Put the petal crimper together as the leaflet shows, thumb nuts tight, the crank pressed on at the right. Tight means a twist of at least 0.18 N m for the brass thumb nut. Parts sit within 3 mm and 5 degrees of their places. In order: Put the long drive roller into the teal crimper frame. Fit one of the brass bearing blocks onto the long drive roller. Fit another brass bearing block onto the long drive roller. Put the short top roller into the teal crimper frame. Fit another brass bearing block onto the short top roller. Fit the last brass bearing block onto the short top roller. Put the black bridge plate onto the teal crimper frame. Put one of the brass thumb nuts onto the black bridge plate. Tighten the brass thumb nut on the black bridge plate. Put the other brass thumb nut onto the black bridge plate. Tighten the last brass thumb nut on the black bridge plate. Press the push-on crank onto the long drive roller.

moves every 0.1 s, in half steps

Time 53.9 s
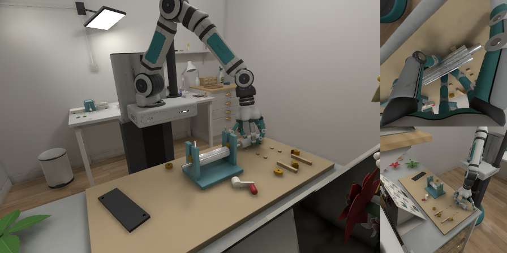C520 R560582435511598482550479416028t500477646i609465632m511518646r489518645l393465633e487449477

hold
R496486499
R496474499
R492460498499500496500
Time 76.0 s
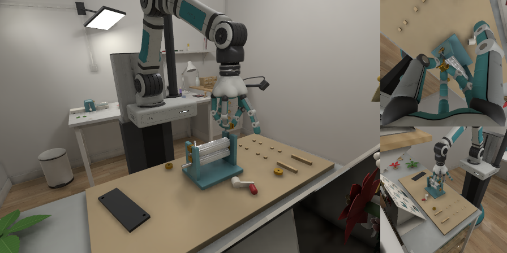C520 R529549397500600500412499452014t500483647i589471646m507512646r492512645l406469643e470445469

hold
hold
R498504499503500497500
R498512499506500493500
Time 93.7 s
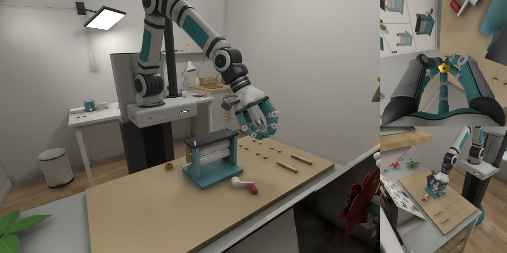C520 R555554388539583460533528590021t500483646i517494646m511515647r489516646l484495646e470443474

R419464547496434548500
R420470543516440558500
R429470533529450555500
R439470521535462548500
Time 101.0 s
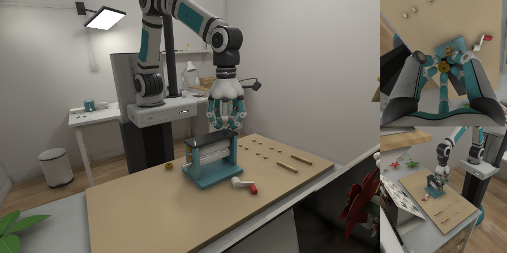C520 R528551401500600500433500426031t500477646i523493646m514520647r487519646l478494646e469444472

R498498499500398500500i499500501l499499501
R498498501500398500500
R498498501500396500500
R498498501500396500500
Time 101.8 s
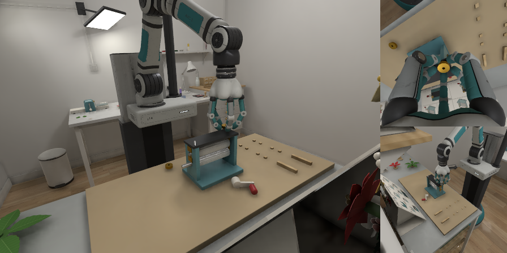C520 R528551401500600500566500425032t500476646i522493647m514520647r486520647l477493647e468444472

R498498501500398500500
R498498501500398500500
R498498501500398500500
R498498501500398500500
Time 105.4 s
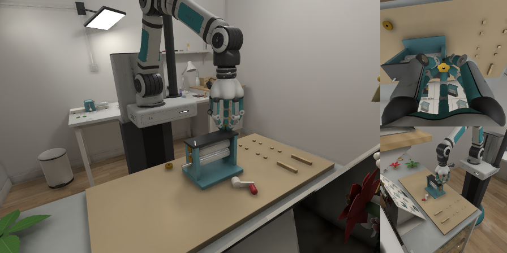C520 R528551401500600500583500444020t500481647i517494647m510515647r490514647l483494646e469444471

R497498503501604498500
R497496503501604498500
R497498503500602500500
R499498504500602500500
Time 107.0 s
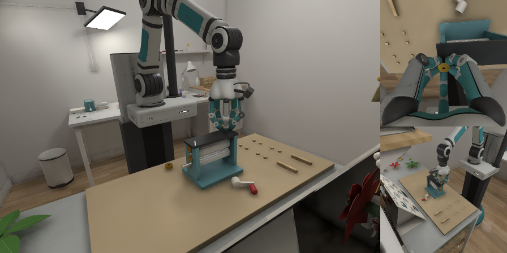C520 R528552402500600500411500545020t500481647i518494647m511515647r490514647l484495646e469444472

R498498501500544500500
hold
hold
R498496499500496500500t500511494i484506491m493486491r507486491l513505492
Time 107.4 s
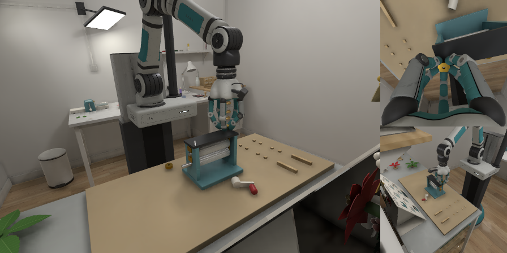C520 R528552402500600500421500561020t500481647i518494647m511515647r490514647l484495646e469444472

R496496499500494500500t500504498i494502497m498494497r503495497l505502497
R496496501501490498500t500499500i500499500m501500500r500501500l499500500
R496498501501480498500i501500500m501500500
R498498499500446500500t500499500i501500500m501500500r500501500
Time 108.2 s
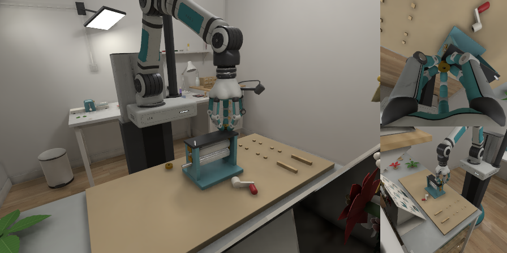C520 R528551402500600500403500476028t500477646i522493647m513518646r488517646l480493646e469444472

R496498499501398498500t500498500i503499500m502502500
R496498501501398498500i501500500
R498498501500398500500
R498498501500396500500i499500500l499500500
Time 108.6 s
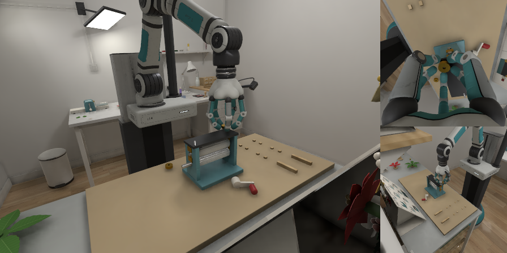C520 R528551402500600500448500415032t500476646i524492647m515519646r486520646l478492646e468444472

R498498499500396500500m499500500r500500501l499500501
R496498499500398500500
R498498501500398500500
R498498501500398500500
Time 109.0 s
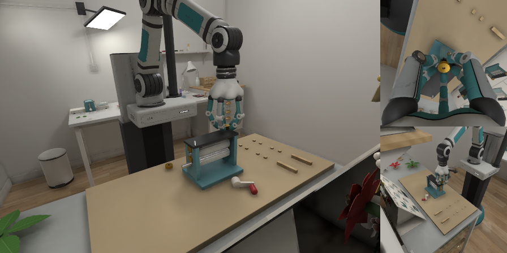C520 R528551401500600500523500403032t500476646i523492647m514519646r486520647l477492647e469444471

R498498501500398500500
R498498501500398500500
R498498501501398498500
R496498499501396498500
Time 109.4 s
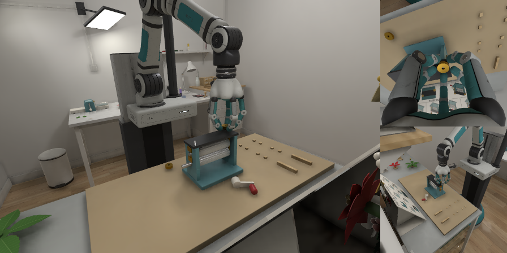C520 R528551402500600500579500438032t500476646i523492647m514519646r486520647l477492647e468444472

R496498499500396500500
R498498501500398500500
R498500501500398500500
R498498501498398499500
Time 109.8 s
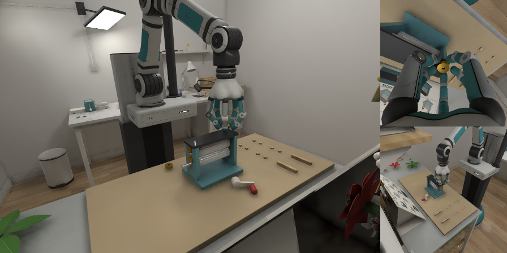C520 R528551401500600500599500511032t500476646i523492647m514519646r486520647l477492647e469444471

R498498501498398499500
R498498501500396500500
R496498499500396500500
R496498499500398500500
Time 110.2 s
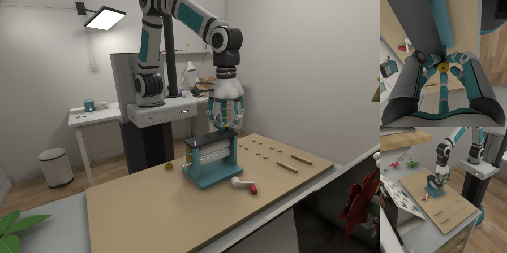C520 R528551401500600500555500584032t500476646i523492647m514519646r486520647l477492647e469444471

R498498501500398500500
R498498501500398500500
R498498501500398500500
R498498501500398500500
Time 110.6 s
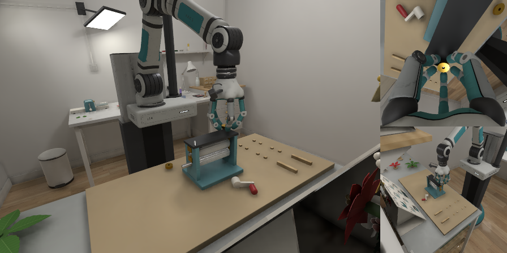C520 R528551401500600500481500598032t500476646i523492647m514519646r486520647l477492647e469444471

R498498501501416498500
R496498501501456498500
hold
hold
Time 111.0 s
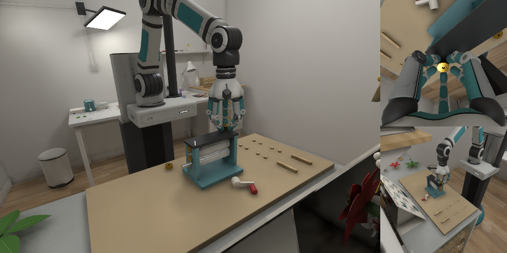C520 R528551402500600500453500589032t500476646i523492647m514519646r486520647l477492647e468444472

hold
R498498499498504499500t500503500i497501500m498498500r502497500l503501500
R498498499500508500500t500504500i495502500m497496500r503495500l505502500
R498498499500510500500t500504500r503495500l505502500
R498498499500520500500t500504500i495502500m497496500r504495499l505502500
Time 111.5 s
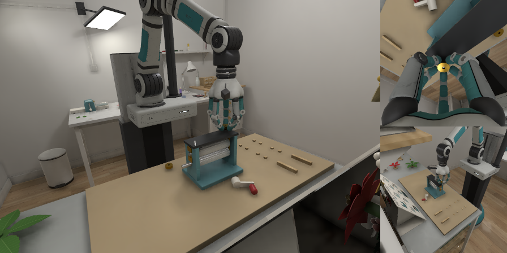C520 R528551401500600500458500591025t500479646i519494647m512517647r488516647l480494647e469444471

R498498501500554500500t500504500i495502500m500499500r504495499l505502500
R498500501500588500500t500501500i499501499m499498499r501498499l502500499
R498500501500602500500t500505497i492503495m495493495r504492495l508502495
R496500501500604500500t500510494i486505491m490487491r508486491l514504491
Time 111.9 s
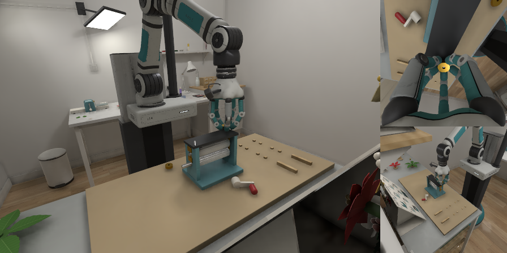C520 R528551401500600500513500599023t500480647i518494647m512516647r490515647l482494647e469444471

R496498501500602500500t500513493i482507489m488485489r511483489l518506489
R496498501500602500500r510484489
R498498501500604500500m490486491
R498496501500604500500i483506490
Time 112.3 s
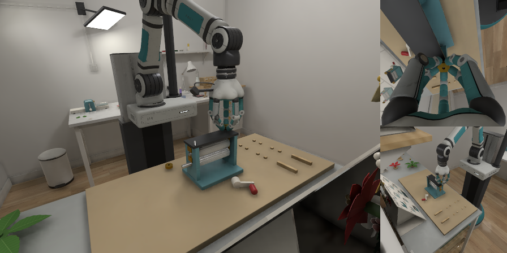C520 R528552401500600500579500561020t500481646i517494646m510515646r490514646l483494646e469444471

R498496501500602500500
R498498501500602500500
R498498501501602498500
R498498501501602498500
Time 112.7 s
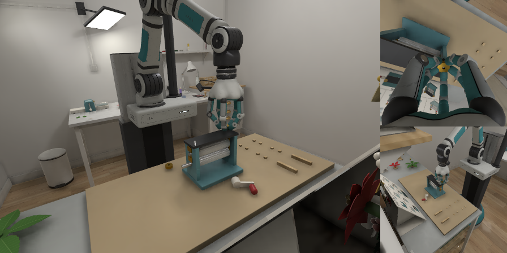C520 R528552401500600500600500498020t500481646i517494646m510515646r490514646l483494646e469444471

R498498501500604500500
R498498501500604500500m491485491l516506490
R498498501500602500500
R498498501500602500500
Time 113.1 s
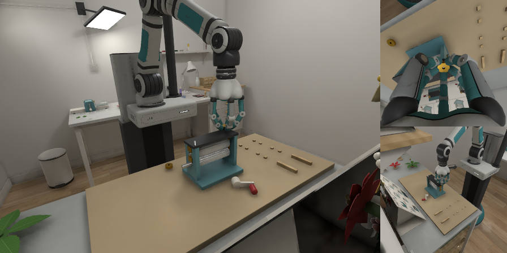C520 R528552401500600500563500422020t500481646i517494646m510515646r490514646l483494646e469444471

R498498501500604500500
R498498501501604498500
R498498501501602498500
R498498501500602500500
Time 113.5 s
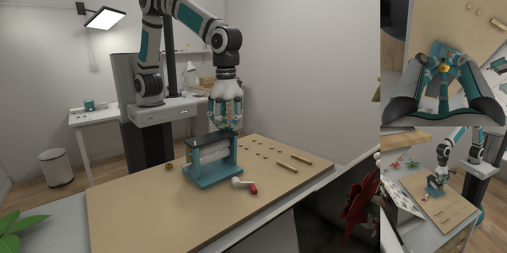C520 R528552401500600500490500400020t500481646i517494646m510515646r490514646l483494646e469444471

R498498501500602500500
R498498501500604500500t500512493m492485491r509484490l516506491
R498498501500604500500
R498498499500602500500
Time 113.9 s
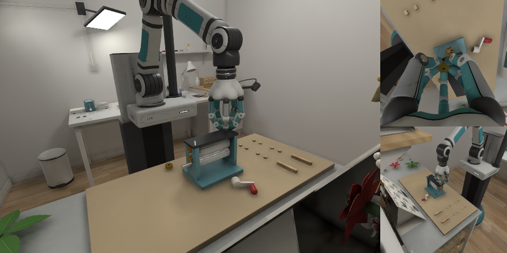C520 R528552401500600500423500436020t500481646i517494646m511515646r490514646l483495646e469444471

R498498499500602500500
R498498499500604500500
R498498499498604499500
R498498499498602499500
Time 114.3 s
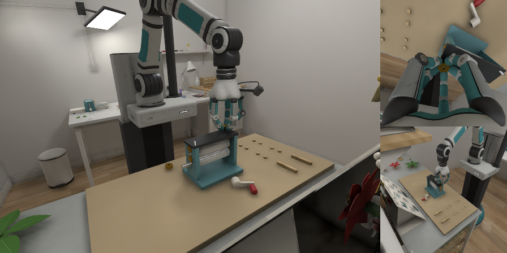C520 R528552401500600500400500508020t500481646i517494646m511515646r490515646l483495646e469444471

R498498499501602498500
R498498499501584498500
R498498499500542500500
Ri483507490r508483490
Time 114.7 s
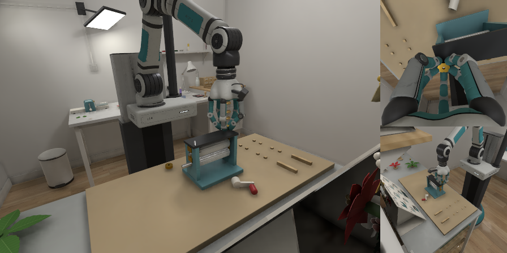C520 R528552401500600500421500561020t500481646i517494646m511515646r490515646l483495646e469444471

hold
R498498499498500499500
hold
hold
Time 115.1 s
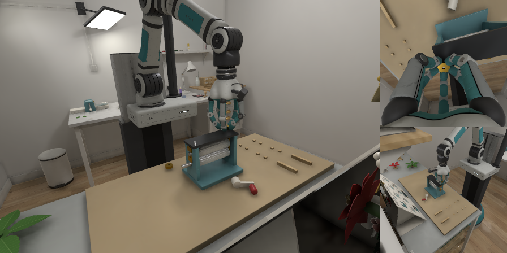C520 R528552401500600500421500562020t500481646i517494646m511515646r490514646l483495646e469444471

R496496501500496500500t500507497i490504495m495491495r505490495l509503495
R496496501500492500500t500501500i499500500m499499500r500499500l501500500
R496498501501488498500t500499500i501500500m500501500r500501500l499500500
R498498501501480498500m501500500r500501500
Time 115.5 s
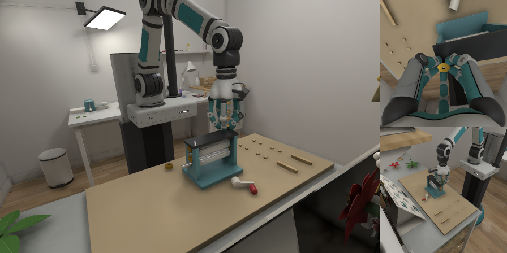C520 R528552401500600500419500558022t500480646i518494647m511516647r489515647l482494647e469444471

R498498501500446500500t500499499m501500499r500501499l499500499
R498498501500412500500i501499499m501500499
R496498501500398500500t500497499i502498499m502501499r499502499l498500499
R496498501500398500500t500498500i502498499r499502500l498500500
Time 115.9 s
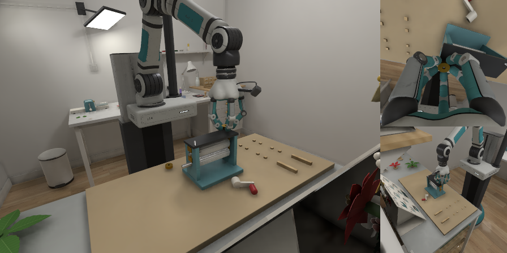C520 R528552401500600500400500505026t500479645i521494646m512517646r488517647l481493646e469444471

R498498501500398500500t500499500r499502500
R498498499500396500500r498503500l498500500
R498498499500396500500t500499501i501500501m501501501r498502500l498499501
R496498501501398498500
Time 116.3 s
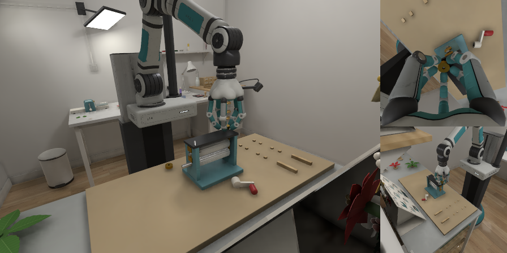C520 R528552401500600500426500433030t500477646i522493646m513518646r487519646l479493646e469444471

R496498501501398498500
R498498501500398500500l499500500
R498498501500398500500
R498498501500396500500
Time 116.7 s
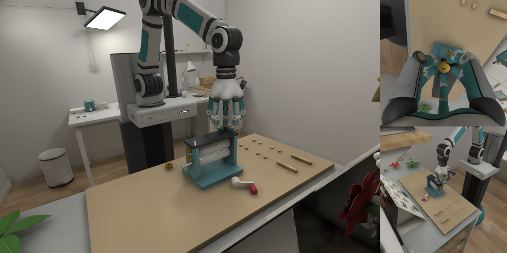C520 R528552402500600500493500400032t500476646i523493647m514519647r486520646l477493647e469444471

R498498499500396500500
R498498499500398500500
R498500501500398500500
R496500501500398500500
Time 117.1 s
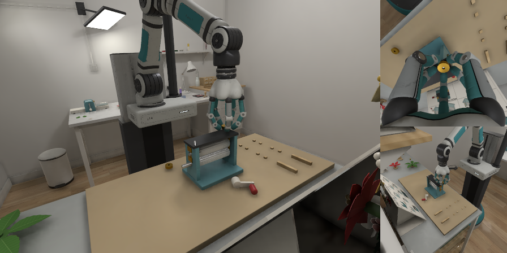C520 R528552401500600500565500424032t500476646i523493647m514519647r486520646l477493647e469444471

R496498501500398500500
R498498501500398500500
R498498501500396500500
R498498499500396500500
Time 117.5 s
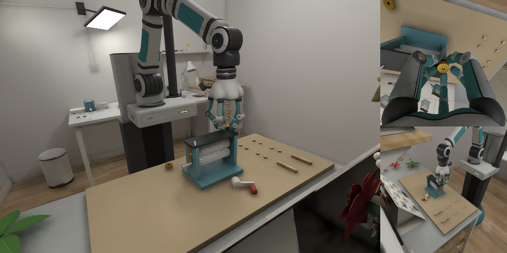C520 R528552402500600500600500492032t500476646i523493647m514519647r486520646l477493647e469444471

R498498499501398498500
R498498501501398498500
R496498501498398499500
R496498501498398499500
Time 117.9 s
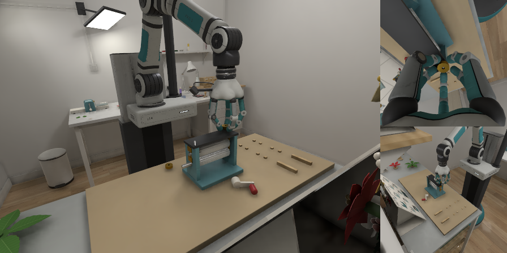C520 R528552401500600500577500564032t500476646i523493647m514519647r486520646l477493647e468444471

R498498501500398500500
R498498501500396500500
R498498501500396500500
R498498501500398500500
